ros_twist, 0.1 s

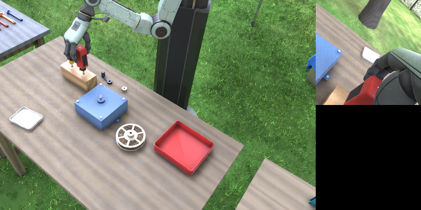R 328 -416 186, 0 1 -100, 91 -41 -1, 58, tips 19 18 149, 31 95 150, 8 95 150, -13 48 80. Camera 1288 113 1021, -67 -10 -74, -22 97 7

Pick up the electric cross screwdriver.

twist: {linear: {x: 0.001, y: 0.003, z: -0.024}, angular: {x: 0.00, y: 0.00, z: 0.00}}
gripper: {position: 0.048}
thumb: {thumb_x: 0.000, thumb_y: 0.036, thumb_z: 0.000}
index: {index_x: 0.000, index_y: -0.036, index_z: 0.000}
middle: {middle_x: 0.000, middle_y: -0.031, middle_z: 0.000}
ring: {ring_x: 0.000, ring_y: 0.000, ring_z: 0.000}
